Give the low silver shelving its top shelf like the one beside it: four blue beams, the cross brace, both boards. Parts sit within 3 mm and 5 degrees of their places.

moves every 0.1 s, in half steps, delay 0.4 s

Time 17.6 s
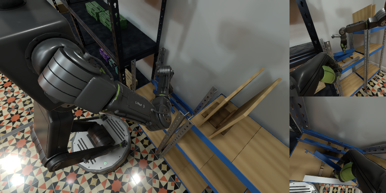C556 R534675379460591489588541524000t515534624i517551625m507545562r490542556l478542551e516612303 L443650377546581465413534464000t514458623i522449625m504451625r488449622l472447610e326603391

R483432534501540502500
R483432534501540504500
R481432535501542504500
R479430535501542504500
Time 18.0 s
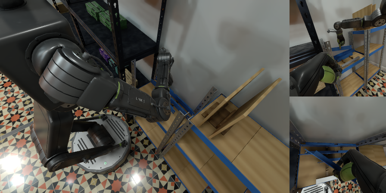C556 R532662387458591502591542495000t515534624i517551625m507545562r490542556l478542551e516611311 L443650377546581465413534464000t514458623i522449625m504451625r488449622l472447610e326603391

R478434533501538504500e503472547
R482446526501530502500e525456530
R488460518501522502500e532454518
R495474510501516502500t501508498i501496499r500501500e524466510
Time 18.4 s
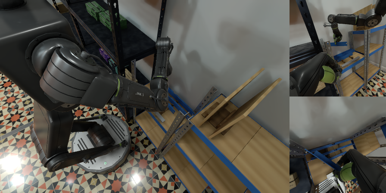C556 R529647395459590516584544468000t515534624i517551625m507545562r490542556l478542551e514609322 L443650377546581465413534464000t514458623i522449625m504451625r488449622l472447610e326603391

R495480505501510502500e513478509
R497488503501506502500e505490505
R496492501i501493498e505494503
Re506492500
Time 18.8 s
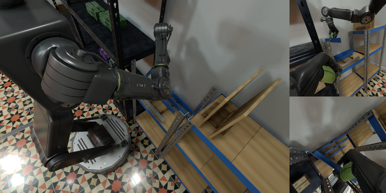C556 R525636402463589526573545449000t515534624i517551625m507545562r490542556l478542551e517602329 L443650377546581465413534464000t514458623i522449625m504451625r488449622l472447610e326603391

R499496498500500500500
hold
hold
Ri501494498
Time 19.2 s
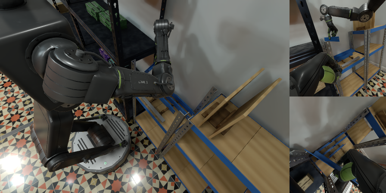C556 R524633403463589528570546445000t515535624i517553626m507545562r490543556l478542551e519599330 L443650377546581465413534464000t514458623i522449625m504451625r488449622l472447610e326603391

R499496498
hold
R499496496
R499496496
hold
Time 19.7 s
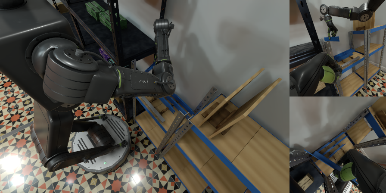C556 R524633403464589528570546445000t515535624i517553626m507545562r490543556l478542551e520598330 L443650377546581465413534464000t514458623i522449625m504451625r488449622l472447610e326603391

hold
R495496504500504500500e503492503
R490498507502510499500e504490507
R485498513502514501500e499494511
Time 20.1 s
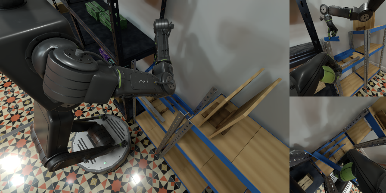C556 R524633403463589528570546445000t515535624i517553626m507545562r490543556l478542551e520598330 L443650377546581465413534464000t514458623i522449625m504451625r488449622l472447610e326603391

R484498515502516501500e496496514
R482498518502516501500e494494516
R482498516502516501500e494494516
R482498516502516501500e494496516
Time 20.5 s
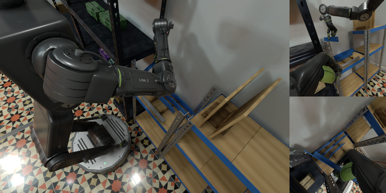C556 R523633405465589530567546442000t515535624i517553626m507545562r490543556l478542551e520597331 L443650377546581465413534464000t514458623i522449625m504451625r488449622l472447610e326603391

R482498516502516501500e494494516
R480498518502516501500e495490518
R479498521502514499500e498484521
R481498520500510500500e498484521
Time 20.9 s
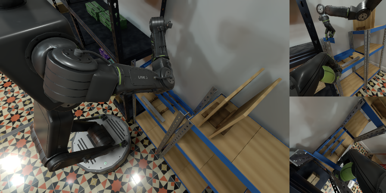C556 R519633409468588536559548435000t515535624i517553626m507545562r490543556l478542551e519596334 L443650377546581465413534464000t514458623i522449625m504451625r488449622l472447610e326603391

R484498517e497486518
R489496512e499486513
R492496509e502488508
R495496505e504488505
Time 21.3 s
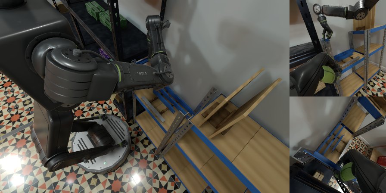C556 R515633414472587540551549429000t515535624i517553626m507545562r490543556l478542551e518594338 L443650377546581465413534464000t514458623i522449625m504451625r488449622l472447610e326603391

R493498504e502488506
R493496506e502488506
R493496506e502488508
R493498506e500492506
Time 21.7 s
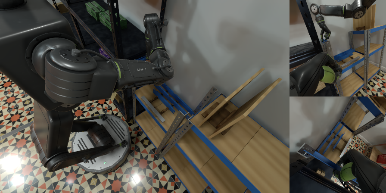C556 R513633417472587540551549429000t515535624i517553626m507545562r490543556l478542551e518591341 L443650377546581465413534464000t514458623i522449625m504451625r488449622l472447610e326603391

R493496506
R495496504
Lt501498500
hold
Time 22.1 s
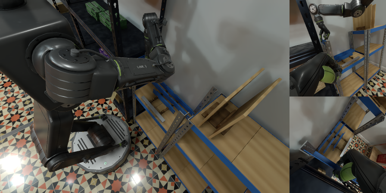C556 R511633419473587540551549429000t515535624i517553626m507545562r490543556l478542551e518588343 L443650377546581465413534464000t514458623i522449625m504451625r488449622l472447610e326603391

hold
R496500501
R496504499
R498508499
R498510499
R499510498
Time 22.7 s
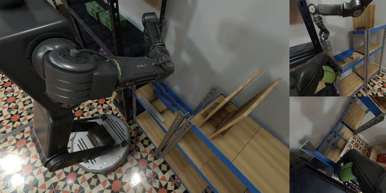C556 R511633419473587540551548429000t516536624i517554626m507545562r490543556l478542551e518588344 L443650377546581465413534464000t514458623i522449626m504451625r488449622l472447610e326603391

R501508496
R500504494
R500498494
R501498496
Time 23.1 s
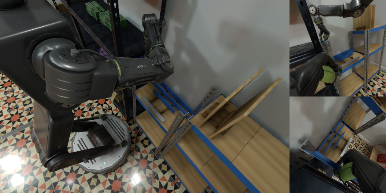C556 R511635419473587540551549429000t516536624i517554626m507545562r490543556l478542551e517588344 L443650377546581465413534464000t514458623i522449626m504451625r488449622l472447610e326603391

hold
Lt500498499
hold
Rt501505498i500495498
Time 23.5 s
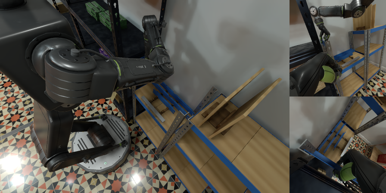C556 R511636419472587540551549429000t516536624i517553626m507545562r490543556l478542551e517589343 L443650377546581465413534464000t514458623i522449626m504451625r488449622l472447610e326603391

R501498496t500502499i500498499
Rt500499500i500501500
Rt500497500i500504500
Rt500496500i500506500
Rt500487500i499515500m500499505r500498503l501498503
Rt499490500i498513500m500499504r500499503l500499503
Rt499496500m500499507r500498506l500499504
Ri499502500m500500506
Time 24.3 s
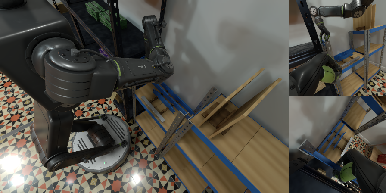C556 R511636419472587540551549429002t516533624i517555625m507545562r490543556l478542551e518589343 L443650377546581465413534464000t514458623i522449626m504451625r488449622l472447610e326603391

Rm500500503r500500504
Rm500500502r500500502l500500502
R501498496m499500502r500500502
R502498493r500500502
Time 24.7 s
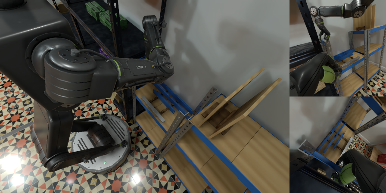C556 R512636419472587540551549429018t515524624i515569625m507544569r490541561l478541555e518589343 L443650377546581465413534464000t514458623i522449626m504451625r488449622l472447610e326603391

R504496493m500500502r500500502l501500501
R504496493m500500502
hold
R503494495l500499501
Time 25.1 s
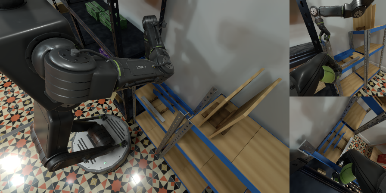C556 R512636419472587540551549429017t515525624i515569625m506544572r490541565l478540557e518589343 L443650377546581465413534464000t514458623i522449626m504451625r488449622l472447610e326603391

R501484496
R502474493500498500500e514478498
R508464485498488494500l501500501e527456494
R517462472495476489500e535446486
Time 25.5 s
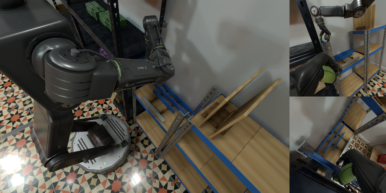C556 R512636418472587540551549429017t515525624i515569625m506544574r490541566l478540558e518589342 L443650377546581465413534464000t514458623i522449626m504451625r488449622l472447610e326603391

R525486457489466484500e532462474
R533516447486458481500e527484465
R534530443486454479500
R534530443488454479500
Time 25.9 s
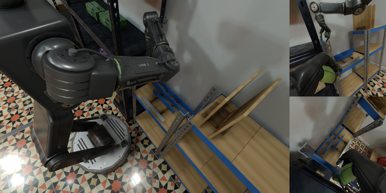C556 R514630416473589538557546432017t515525624i515569625m506544574r490541566l479539559e522584341 L443650377546581465413534464000t514458623i522449626m504451625r488449622l472447610e326603391

R532530445488454479500
R532534445488454479500
R533544449490454478500
R532554453492452479500e515500452
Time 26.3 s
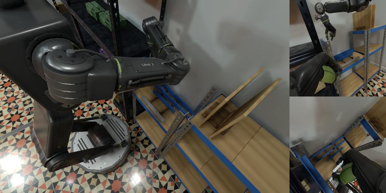C556 R521634404477595520581530450017t515525624i515569625m506544574r490541566l479540560e528579334 L443650377546581465413534464000t514458623i522449626m504451625r488449622l472447610e326603391

R532568458495450483500e510514447
R531578464498450484500
R531592468501450487500
R532598472505450488500
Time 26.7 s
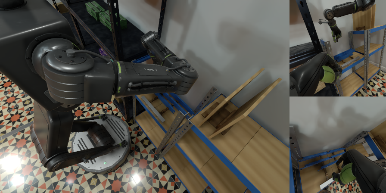C556 R529643392489599505597512481017t515525624i515569625m506544574r490541566l479540560e532579324 L443650377546581465413534464000t514458623i522449626m504451625r488449622l472447610e326603391

R532602472505450488500e496526457
R530600475505452488500e493524467
R525584478504458491500e491524476
R520566482504466493500e491522482
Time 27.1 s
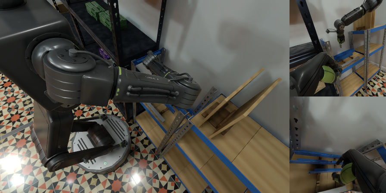C556 R536661384498600501598502519017t515525624i515569625m506544574r490541566l479540560e534583312 L443650377546581465413534464000t514458623i522449626m504451625r488449622l472447610e326603391

R515546487503478495500
R510530491503486495500
R506514498501492498500
R501506498
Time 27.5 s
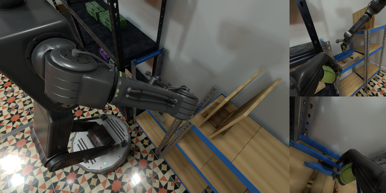C556 R542682379505600503586494551017t515525624i515569625m506544574r490541566l479540560e532589305 L443650377546581465413534464000t514458623i522449626m504451625r488449622l472447610e326603391

R500500500502500499500
R500498500
R500498500500500500500
R500498500
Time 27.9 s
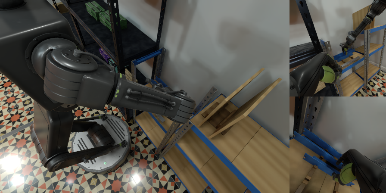C556 R544688378507600505580491560017t515525624i515569625m506544574r490541566l479540560e531592303 L443650377546581465413534464000t514458623i522449626m504451625r488449622l472447610e326603391

hold
hold
hold
hold
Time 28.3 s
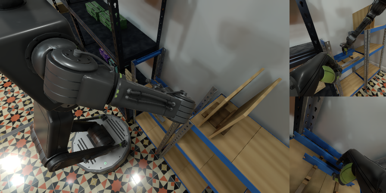C556 R544688378507600505580491560017t515525624i515569625m506544574r490541566l479540560e531592303 L443650377546581465413534464000t514458623i522449626m504451625r488449622l472447610e326603391

R501498502
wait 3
R502524501t500502500i500497499r500500499
R505548503498498501500t501506499i501493498m500500498r500500497l500500498
R502548501t500501500i500498500m500499500r500499500l500499500
R500532500t500504499i500496499m500500499r500500499l500500499e488518516
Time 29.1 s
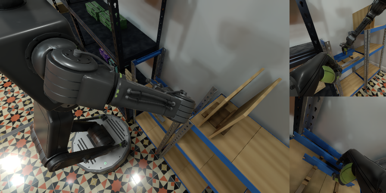C556 R544688378507600505580491560017t515525624i515569625m506544574r490541566l479540560e531592303 L443650377546581465413534464000t514458623i522449626m504451625r488449622l472447610e326603391

R498520499t499497501i499504501m500500501r500500501l500500501
R500510500t500497501
R500504500
hold
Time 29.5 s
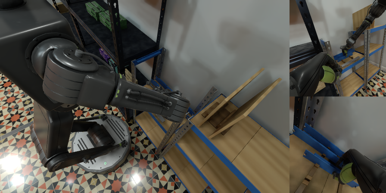C556 R545696378507600504579492560011t515528623i516565624m506543573r490540565l479539559e528597306 L443650377546581465413534464000t514458623i522449626m504451625r488449622l472447610e326603391

hold
R500498500497500503500t500506500i500495500
R500498500492500509500
R502496499489500513500i500495500
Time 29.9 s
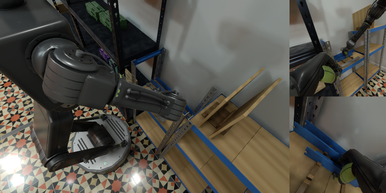C556 R545699378507600504579492561015t515526624i515568625m506543574r490540566l478539559e526598308 L443650377546581465413534464000t514458623i522449626m504451625r488449622l472447610e326603391

R502496499488500518500t500499500i501495500
R501496502485500519500t500499500i501495500
R498496501483500521500i501495500
R500496500483500521500i500495500
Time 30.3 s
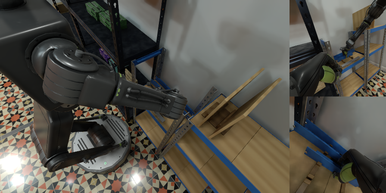C556 R545699378503600501580498561009t515530625i515564625m506543574r490540566l478539559e527597309 L443650377546581465413534464000t514458623i522449626m504451625r488449622l472447610e326603391

R502496501483500521500i500495500
R502496501485500519500i500495500
R502496501488500516500i501494500
R502498501491500513500t500506499i501496498m500501501
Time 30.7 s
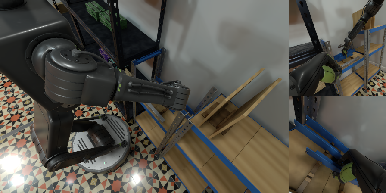C556 R545699378487599489579516560007t515529625i516558626m506543574r490540566l478539559e529592314 L443650377546581465413534464000t514458623i522449626m504451625r488449622l472447610e326603391

R502500501495500510500t501510497i502492496m500501499r500500497l500500497
R500500500496500507500i501491496m500501498l501500497
R500498500495500505500t500510498i501490496m500500497r500500497
R501494502495500505500t500509498i501493498m500500497r500500497l501501498
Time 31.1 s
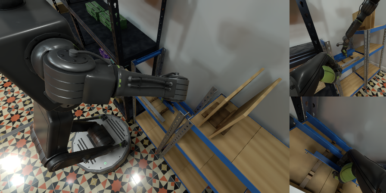C556 R544698378475595480575532557004t515529625i516555627m506542572r490540566l478539559e529589321 L443650377546581465413534464000t514458623i522449626m504451625r488449622l472447610e326603391

R501488502m500500497l501501498
R500476500497500503500m500500497r500500497l500500498
R501466498m500501498r500500497l500500498
R502458493499492502500
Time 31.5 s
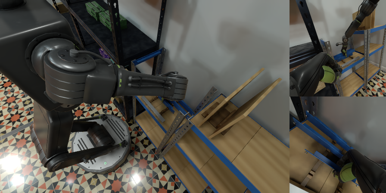C556 R544698378471593477574537556000t515533624i517551625m507542568r490540563l479539556e528589322 L443650377546581465413534464000t514458623i522449626m504451625r488449622l472447610e326603391

R504452486499480502500m500501499r500501498l500501498
R509448479499468502500
R513442471500460500500t502509498m500501498r500501498l500501498
R512440470500456500500
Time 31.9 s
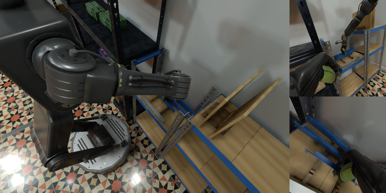C556 R545693378469592475573540556000t515533624i517552625m507542565r490540559l479540554e530587322 L443650377546581465413534464000t514458623i522449626m504451625r488449622l472447610e326603391

R510440470499456502500
R510440470499456502500m500501499r499502499
R512440470498456501500
R514442469498456501500e511462466
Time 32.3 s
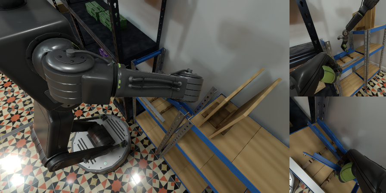C556 R547681373476591467556541572000t515533624i517552625m507544564r490541557l478541551e535579314 L443650377546581465413534464000t514458623i522449626m504451625r488449622l472447610e326603391

R518442468498456501500
R522440467498456501500
R524440466496456501500
R527442463496456499500
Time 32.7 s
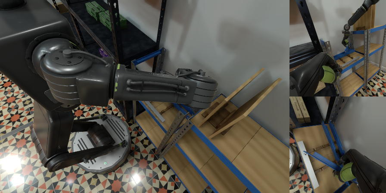C556 R550669366487591460529542586000t515534624i517552625m507545562r490543556l478541551e538571305 L443650377546581465413534464000t514458623i522449626m504451625r488449622l472447610e326603391

R529442463496456499500
R531442462496456499500
R533440462496454499500e499474475
R533440463494456500500e498472480
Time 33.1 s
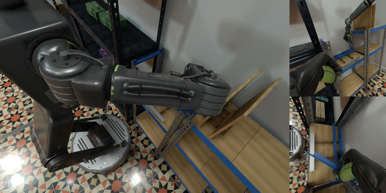C556 R556656358501590456499544590000t515534624i517552625m507545562r490543556l478541551e539564297 L443650377546581465413534464000t514458623i522449626m504451625r488449622l472447610e326603391

R531442464496458499500e498476480
R525454470496464499500
R521462477496472499500
R512476484498482499500
